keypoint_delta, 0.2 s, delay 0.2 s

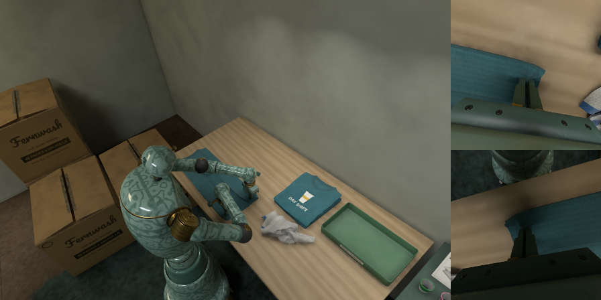R -196 1396 974, -1 100 0, -57 0 82, 3. L -38 1398 1081, -1 100 0, 57 1 -82, 5. Base. Camera 1428, -10 67 74, 99 14 0

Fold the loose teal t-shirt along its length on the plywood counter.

R504511498503500497498500504 L499511496504499496499499503 B500500500
